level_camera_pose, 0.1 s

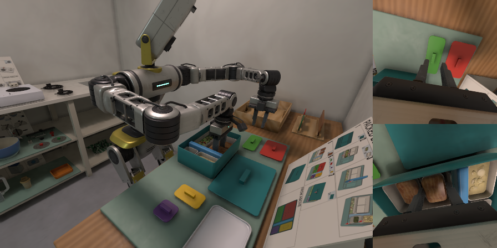R 148 394 586, 0 100 0, -60 0 -80, 52. L 347 335 713, 0 100 1, 79 0 -61, 30. Base. Camera 449, 2 44 90, 100 -4 0
R537598397500600500440500420052 L587584428500600501579500439030 B500500500

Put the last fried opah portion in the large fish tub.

R537600396500600500440500420046
